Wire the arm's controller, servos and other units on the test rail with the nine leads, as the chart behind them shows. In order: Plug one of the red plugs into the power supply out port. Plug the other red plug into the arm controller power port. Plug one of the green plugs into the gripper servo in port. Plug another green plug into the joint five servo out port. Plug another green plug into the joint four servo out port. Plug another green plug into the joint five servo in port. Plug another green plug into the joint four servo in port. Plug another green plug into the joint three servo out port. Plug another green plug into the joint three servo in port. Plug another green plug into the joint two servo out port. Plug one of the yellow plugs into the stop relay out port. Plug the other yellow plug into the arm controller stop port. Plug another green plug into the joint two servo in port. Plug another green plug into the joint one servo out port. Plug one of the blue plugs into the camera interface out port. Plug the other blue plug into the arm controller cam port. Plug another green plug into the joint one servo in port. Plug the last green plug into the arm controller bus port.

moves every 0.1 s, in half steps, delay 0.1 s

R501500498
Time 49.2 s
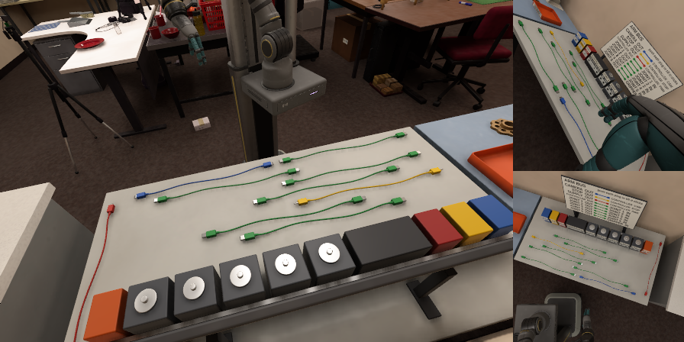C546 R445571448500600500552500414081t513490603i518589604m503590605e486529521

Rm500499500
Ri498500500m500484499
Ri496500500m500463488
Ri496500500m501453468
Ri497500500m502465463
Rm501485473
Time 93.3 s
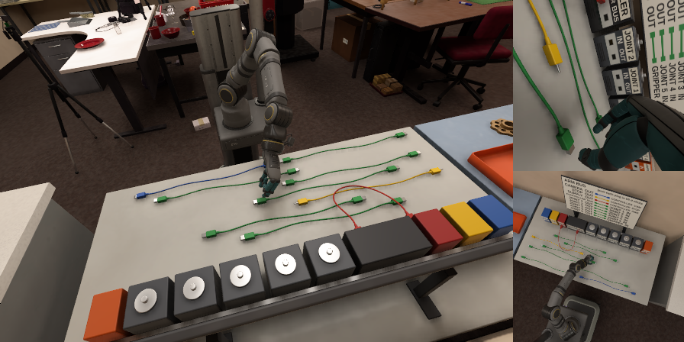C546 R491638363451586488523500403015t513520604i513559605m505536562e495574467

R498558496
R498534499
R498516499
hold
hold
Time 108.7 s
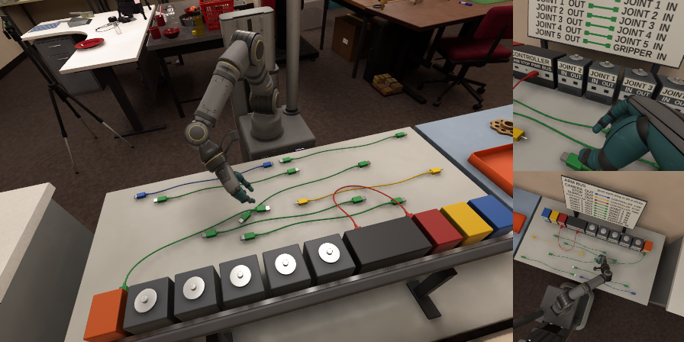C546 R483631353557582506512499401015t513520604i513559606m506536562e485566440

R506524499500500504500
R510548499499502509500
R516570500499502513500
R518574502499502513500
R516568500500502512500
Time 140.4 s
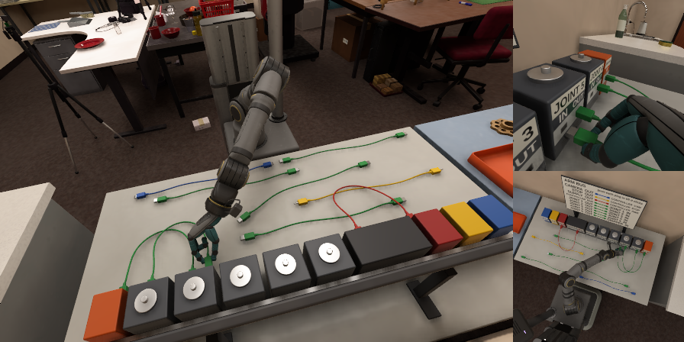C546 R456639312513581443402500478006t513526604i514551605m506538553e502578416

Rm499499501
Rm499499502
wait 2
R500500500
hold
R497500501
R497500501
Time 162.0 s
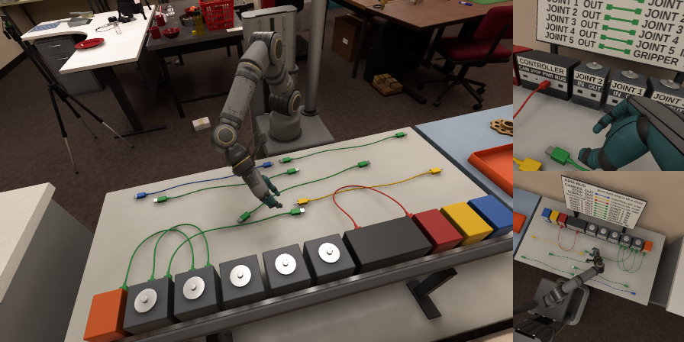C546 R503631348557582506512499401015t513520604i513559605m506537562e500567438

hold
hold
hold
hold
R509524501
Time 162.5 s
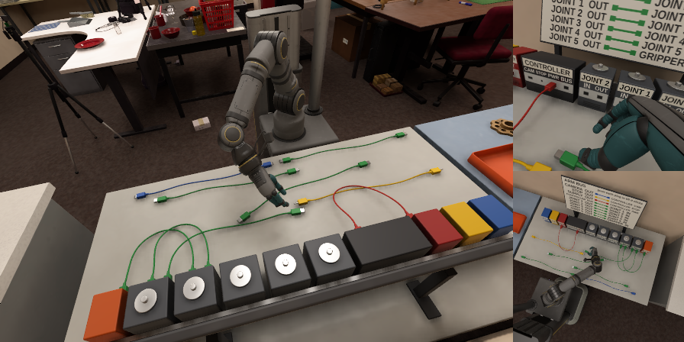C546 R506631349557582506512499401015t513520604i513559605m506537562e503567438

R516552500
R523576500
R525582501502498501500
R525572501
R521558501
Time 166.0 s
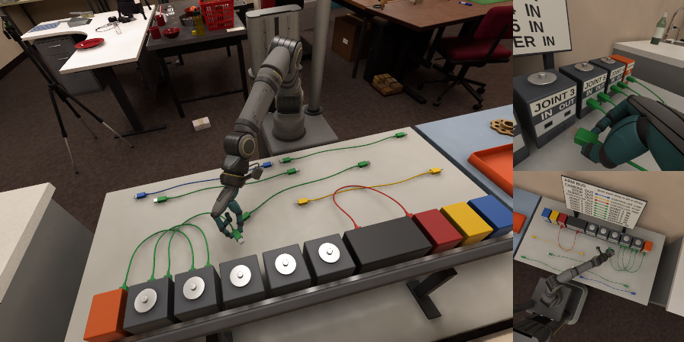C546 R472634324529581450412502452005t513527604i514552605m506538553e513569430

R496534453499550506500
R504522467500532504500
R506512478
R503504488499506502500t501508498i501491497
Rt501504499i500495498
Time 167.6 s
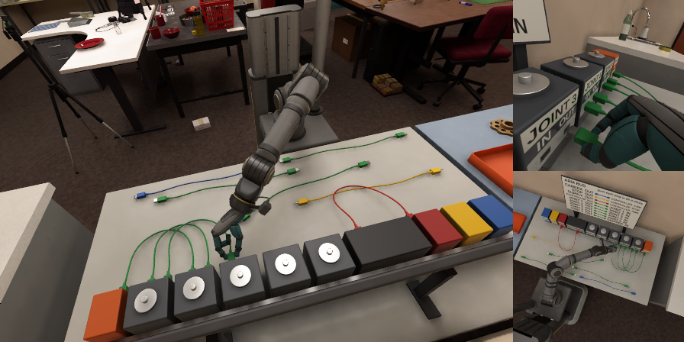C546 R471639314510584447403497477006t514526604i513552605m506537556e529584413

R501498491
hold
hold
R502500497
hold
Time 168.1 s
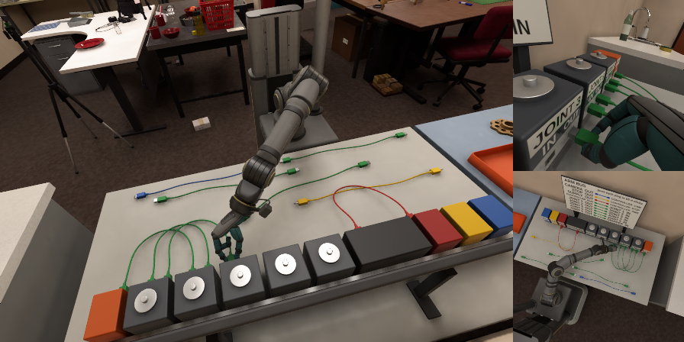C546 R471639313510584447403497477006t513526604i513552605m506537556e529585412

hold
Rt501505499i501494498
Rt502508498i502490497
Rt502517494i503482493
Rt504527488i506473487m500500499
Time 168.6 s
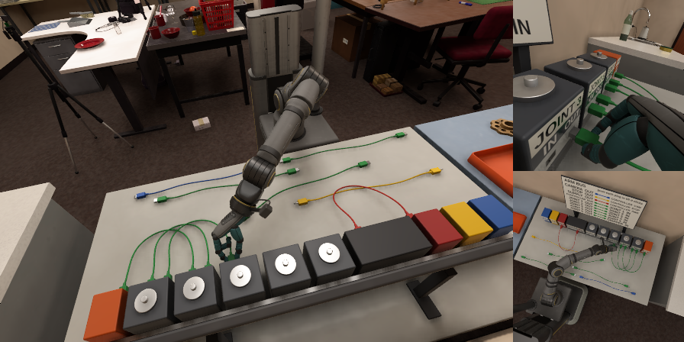C546 R471639312510584447403497477005t513527604i513552605m506537556e529585412

R503500495500502500500t505533482i507467481
R505500491501506498500m500501498
R507500488499508497500t505533483
R509500485499510497500
R509502485499508497500t505532483i507467480m500500499
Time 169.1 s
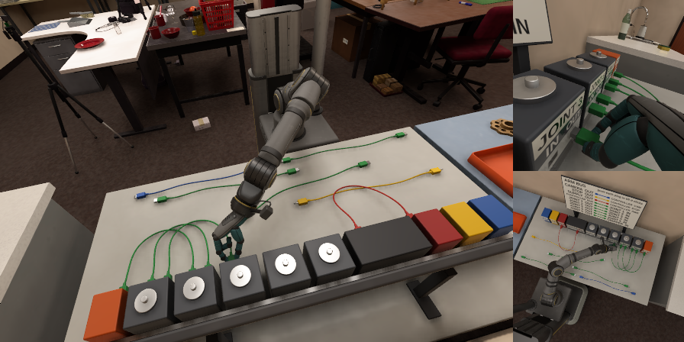C546 R471639312510584447402498479003t513528604i513551605m506538554e529587412

R509500485501508498500
R510502483
R513502480500504500500
R514502478
R514502478
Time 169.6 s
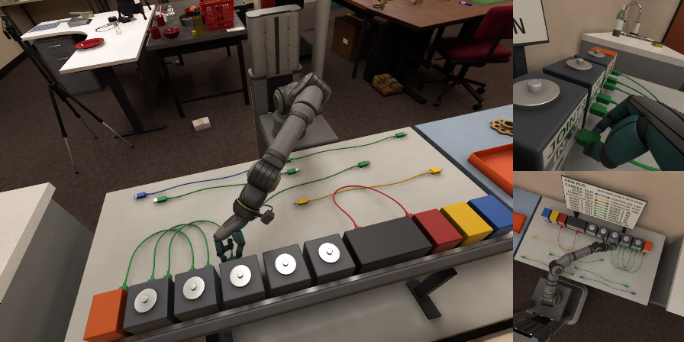C546 R472639310507585447401499485003t511529604i513551605m506538553e530590410

hold
hold
hold
R503500495t507524489i505474487
R498496503498496499500t502509497i501490497
R500482516503490499500t500499500i500501500
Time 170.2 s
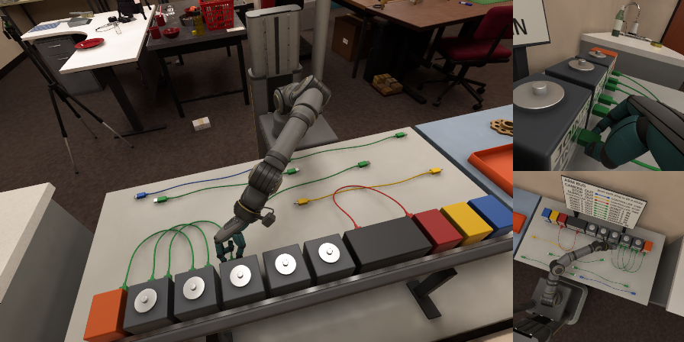C546 R472639309507585447401499486003t510529603i513552605m506538553e530591409

R502468527508480502500i500501500
R514458534517460506500t499498500i500501500
R530460535527442510500t499497500i500500499
R544470527534430514500t500493501i500504500m500500502
R556480520536424517500t501493501m500499504
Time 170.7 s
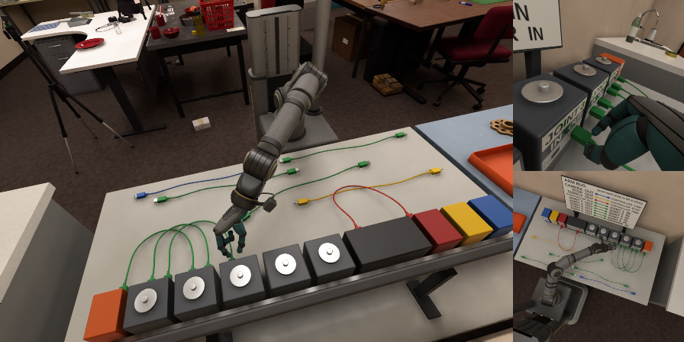C546 R474634314514589456406499467007t510527603i513555605m506538553e527582415

R562486517535422524500t502495501m499498506
R566490515531420526500m499499506
R569494514527422528500m500500505
R569498514525422532500t501499500m500501503
R569500514520422536500
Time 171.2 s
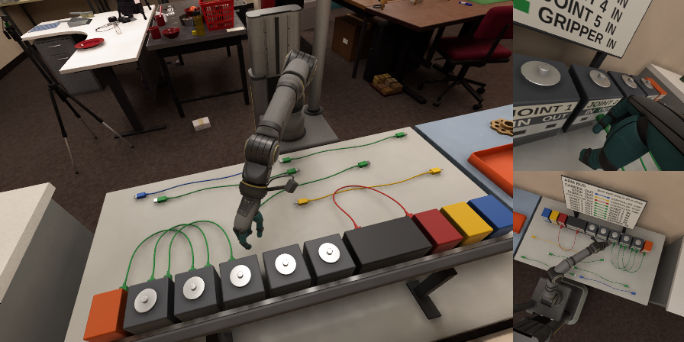C546 R487631319513598487438498422014t512520605i513559606m505536560e522576421

R569498514516422535500
R571500515512422538500m500500501
R571498515506422539500
R571500518504422540500
R571500518498422541500
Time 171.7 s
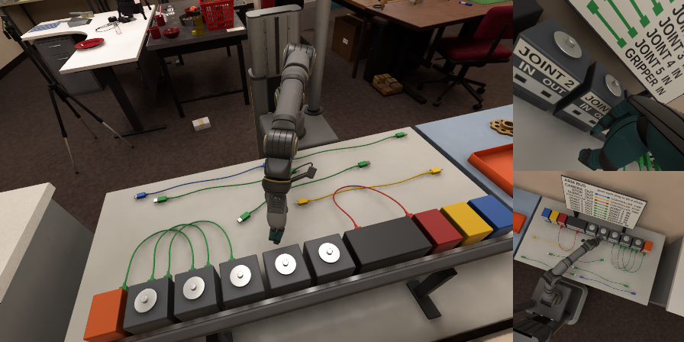C546 R499631323492600500485499401015t512520604i513559606m505536562e522572425

R570502520495422539500
R570502520489422538500
R569500521485422536500
R564500523482426533500
R544500516485448524500
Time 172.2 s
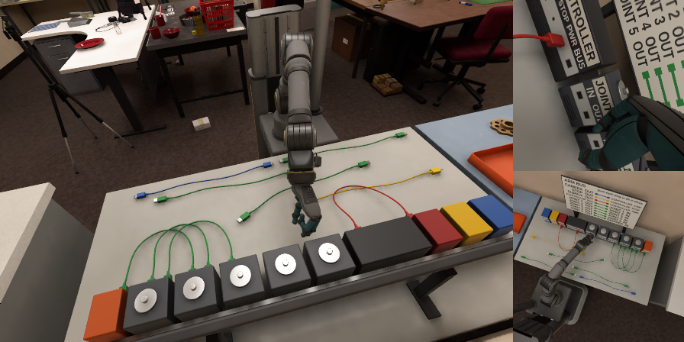C546 R514631326467593484541499409015t512520604i513559606m505536562e521567433

hold
hold
R500500500500498500500
hold
hold
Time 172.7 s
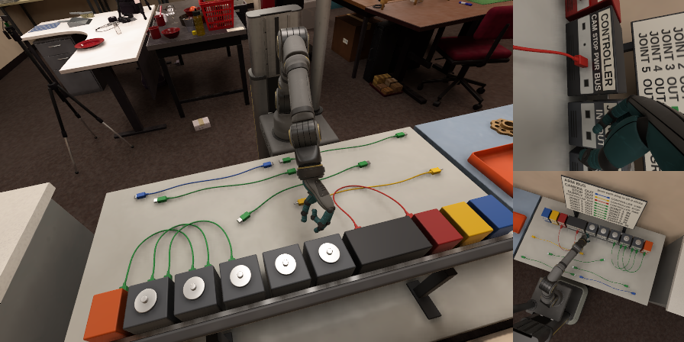C546 R521631328462586467565500424015t512520604i513559606m505536562e519565436

hold
B498498500
B491490500
B481480500
B471469500
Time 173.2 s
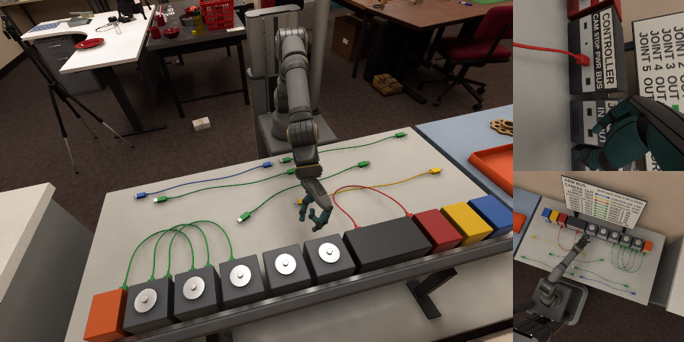C546 R518631330462586467565500424015t512520604i513559606m505536562e517565437

B464462500
R497498501 B460457500
B458455499
B459455499
B462459500
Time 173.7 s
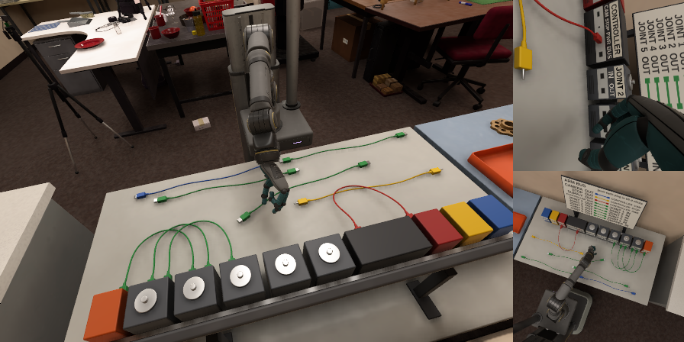C546 R493631345462586467565500424015t512520604i513559606m505536562e494565451

B469466500
B477476500
B487486500
hold
hold
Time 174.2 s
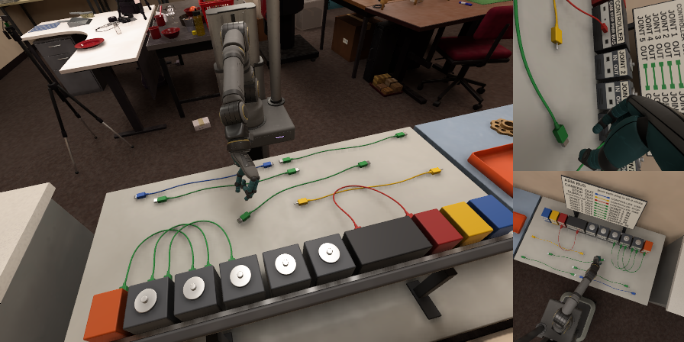C546 R477631355462586467565499424015t512520604i513559606m505536562e476565462

hold
hold
hold
R500526493
R502552485500502500500
R504576479
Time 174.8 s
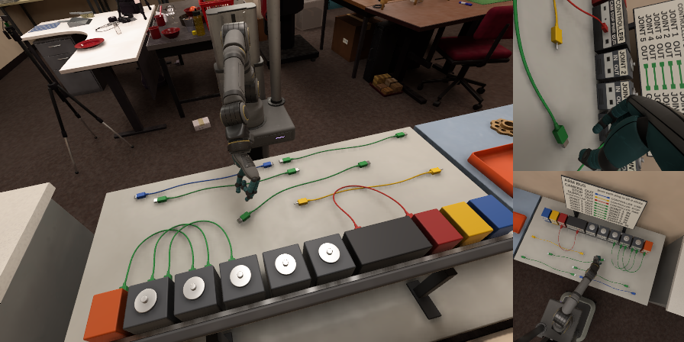C546 R477631354462586467565499424015t512520604i513559606m505536562e476565462

R505582477
R504574479500502500500
R502560482
R502536489
hold
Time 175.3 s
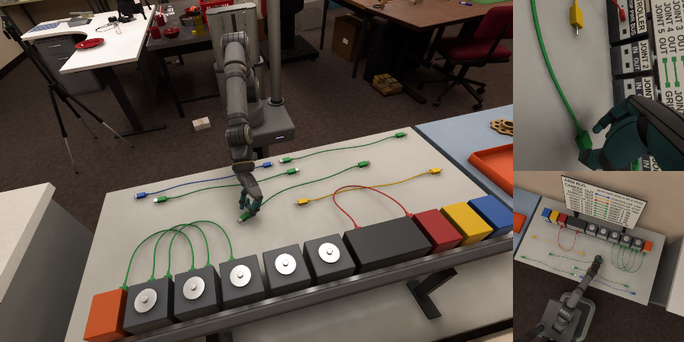C546 R478646350462587468564500423015t512520604i513559606m505536562e475570454

hold
hold
hold
R500502500t500505500i500494500
R500504500
Rt500505500i500494500
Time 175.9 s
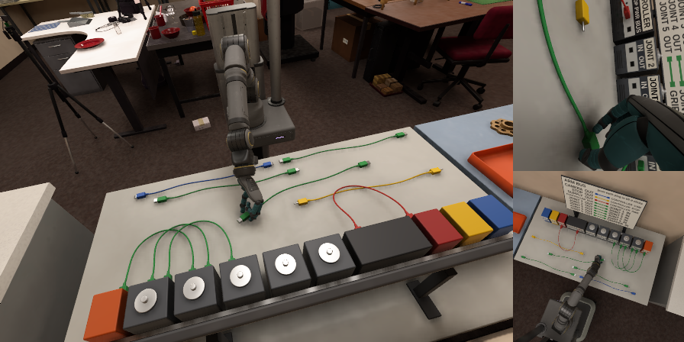C546 R478649349462586468564500423014t513521604i513558606m505536562e475571452

Rt500504500i500494500
Rt501504500i501493500
R500500500500498500500t500505500i501492499
R499484502500490500500t500503499i501494498
R498462503502478501500t501507498i502491497m500500498
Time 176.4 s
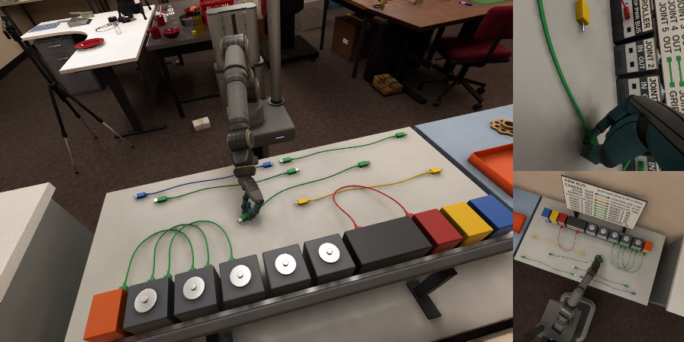C546 R479649349462586467564499423006t512526605i513552607m505536562e475571452

R497444505502456501500t501511496i502489496m500500497
R496434510500436500500t501508498i501494498
R498432515500422500500t501508498i501492498m500500497
R501434524498414499500t501509497i501491497
R506444536498412499500t501510497i501490496m500500497
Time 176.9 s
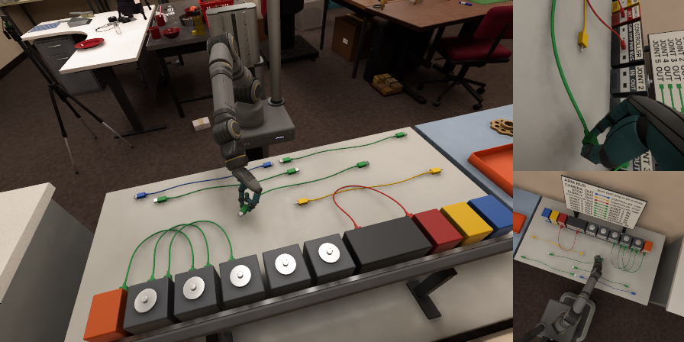C546 R479640351473586458585501448006t513526605i513551606m505537559e463571455

R510454546499412497500t501511497i501489496
R512468554501412498500i502489496m500500497
R512480554501418498500
R508490540501440498500m500500498
hold
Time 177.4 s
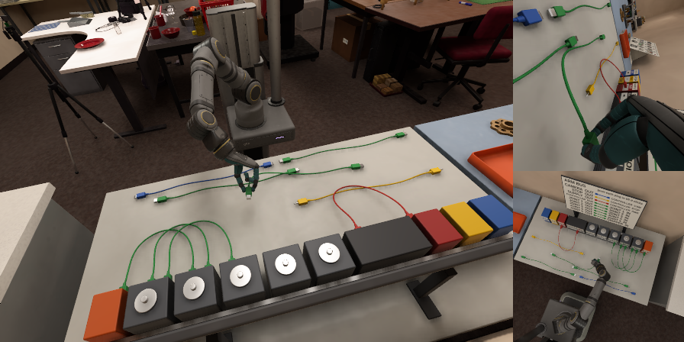C546 R482630360503586449600501507005t513526604i513550605m506537555e452575456

Rm500501498
Rt501508498i501492498
Rt501505499i501495499m500501500
R500500500m500500501
Rm500499502 B504499500
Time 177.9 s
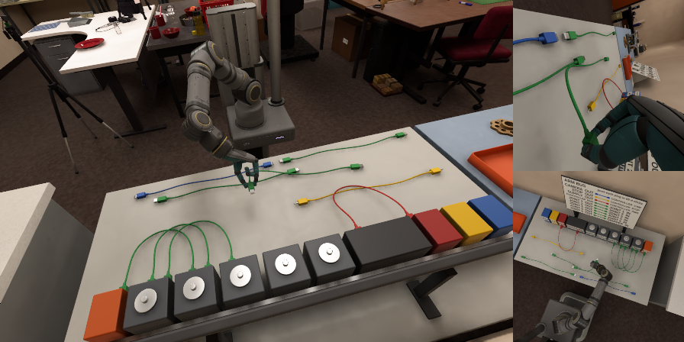C546 R483630362511586451598500521006t513526604i513551606m506538553e451576454

B514495500
B529489500
B542484500
B550482499
B553481499
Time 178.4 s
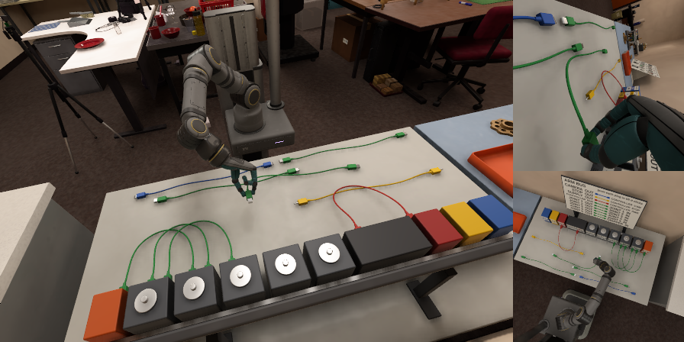C546 R481630355511586451598500521006t513525605i514551606m506537555e449576443

B550482499
B542485500
B529490500
B514495500
hold
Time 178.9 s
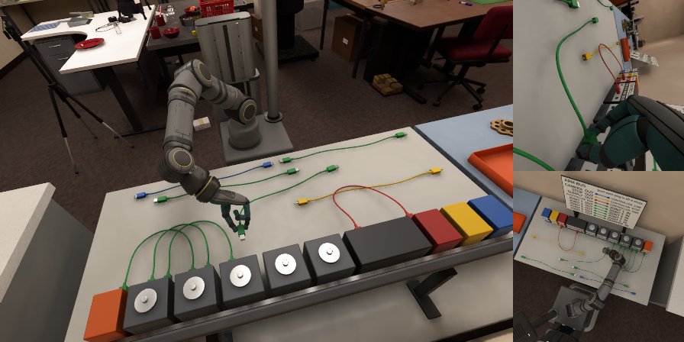C546 R477630328511586451598500521006t513525605i514551606m506537555e445576419

hold
hold
hold
hold
R505510489
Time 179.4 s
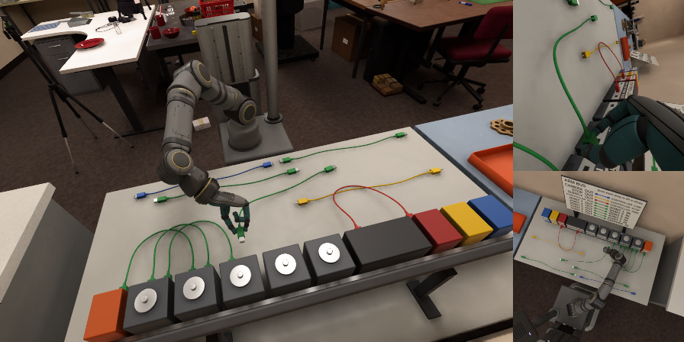C546 R477630326511586451598500521006t513525605i514551606m506537555e445576418

R508522479
R510536469
R509540466
R508538467
R505530473
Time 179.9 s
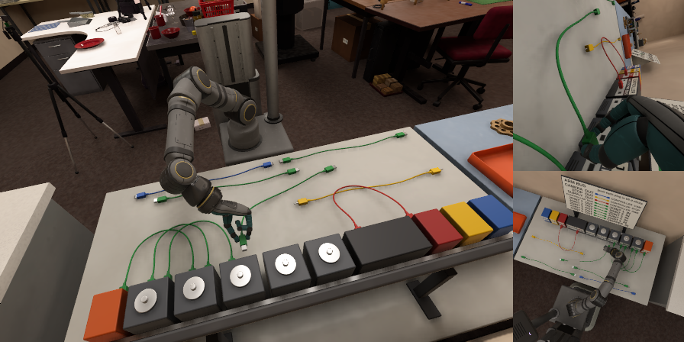C546 R478635322511586451598500521006t513525605i514551606m506537555e445580414

R504520479
R503508483
hold
hold
hold
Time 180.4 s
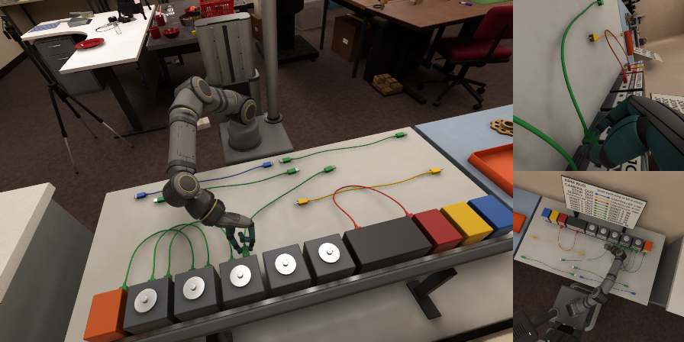C546 R479639318511586451598500521006t513525605i514551606m506537555e446584409

hold
R501498494499496497500
R502498489500494496500
R504498486
R503500488
R504500490501500498500
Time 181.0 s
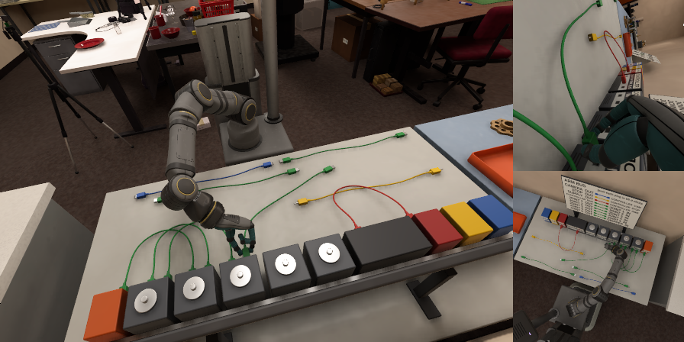C546 R480639316513586451597498523006t513525605i514551606m506537555e446586407

R501500491
R502500492
R501498491
R501498494
Rt500507498i500494498m500500501
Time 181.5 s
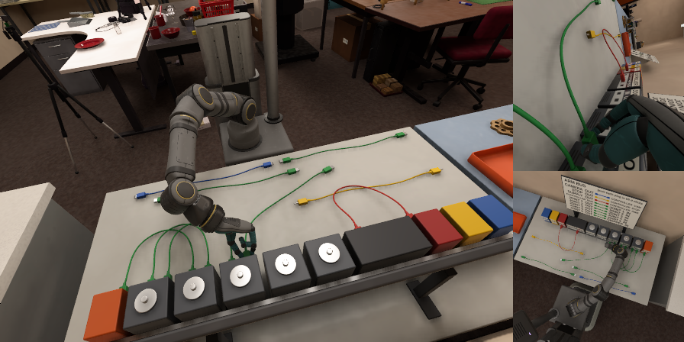C546 R480639314514586452597497524006t514525605i514551606m506537555e446588406

Rt500508498i500493498
R499500497i501492497m500501499
Rt500509497i501490497
Rt500510497i502489497m500501498
Rt501519493i503481492
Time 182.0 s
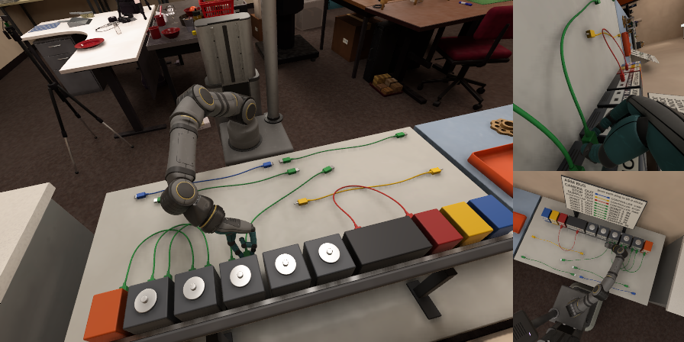C546 R480639314514586452597497524006t514526604i513551606m506537555e446588405

Rt502530486i506470484
R499500494500498500500t504534482i508466480
R498500492499494502500t504534481
R497500486499492502500i507466479
R496502483498492503500t503533482i508466479m500500499
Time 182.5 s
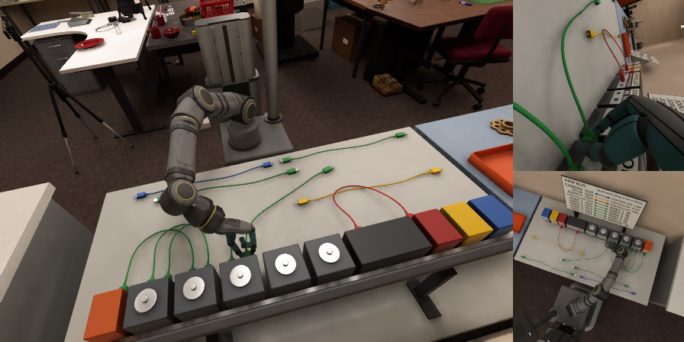C546 R480639314515586452597497525004t515528604i513550606m506538554e447589405

R497502482498492503500
R496500483499490502500
R495500481499490502500
R495502478500492500500
R496504476
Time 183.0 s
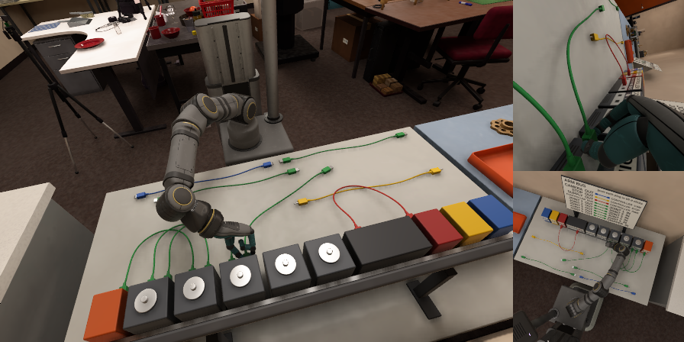C546 R480639312517587453595499531003t516528604i513551606m506538553e449594401

R497504475
R499504478499504502500
R500502484497510501500i508463478
R501502487497512501500
hold
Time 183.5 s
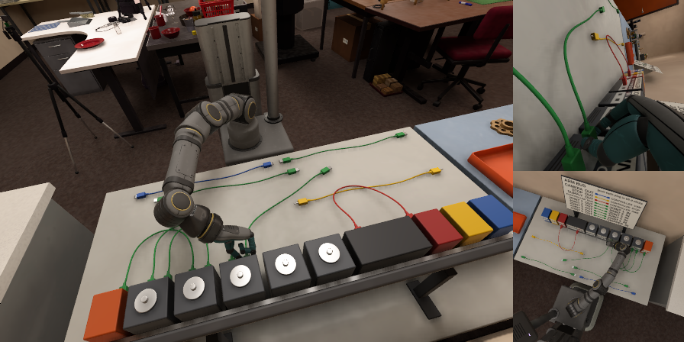C546 R480639310517587454594499533002t519531603i513552606m506538553e451597398

hold
hold
hold
R499500494t499516494i503479492
R498494503500504500500t499500500i500499500
R495482516504508500500t500499500i500501500
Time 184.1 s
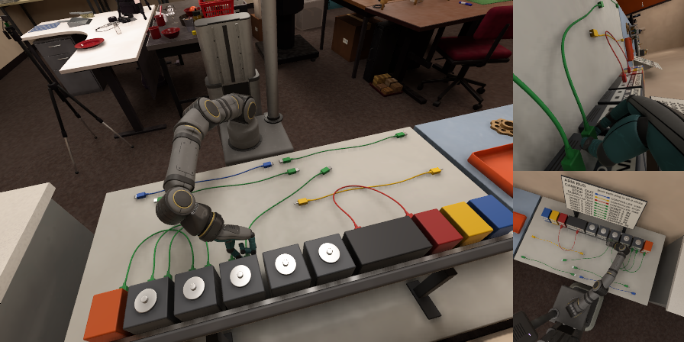C546 R480639310516587453595499530002t519530603i513553606m506538553e450595399

R489468533511514502500t500499500i500501500
R478460555523530505500t500499499i500501499
R467462573538544507500t500498500i500502500
R457472582549556504500t497493501i500506500m500500502
R451482585554560500500t496493501i500504499m500499506
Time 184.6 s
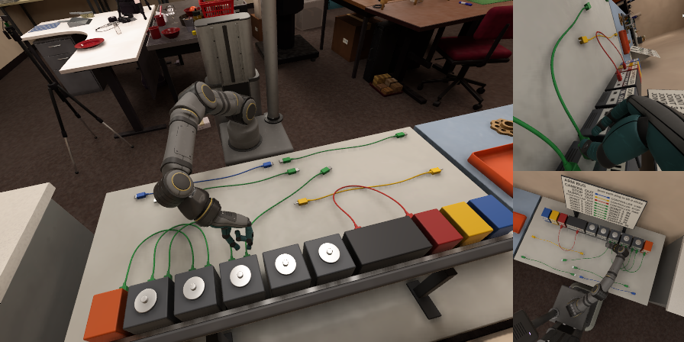C546 R477633318507592461599499516006t519528603i513555606m506538553e448585407

R445490586554560496500t496494501i500502499m500500505
R443496585555560491500t497497501m500500505
R441500586552560487500m500500504
R441502586553560483500t498499500m500500502
R440502587549560478500m499500502
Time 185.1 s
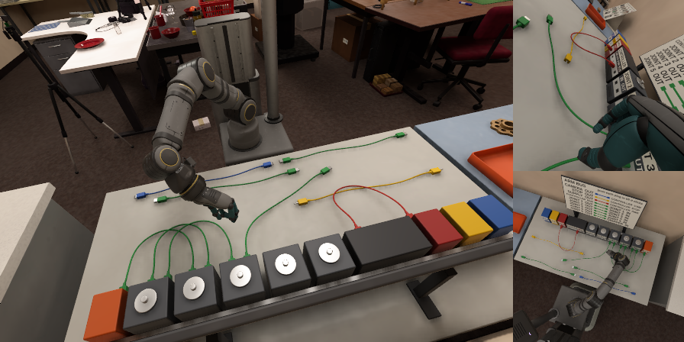C546 R466631337501600497596498471015t514520605i513559605m506537560e448574420

R438502586549560474500i500499500
R438502586545560469500
R438502586543558465500m500500501
R442502579537558462500
R449504567535556463500
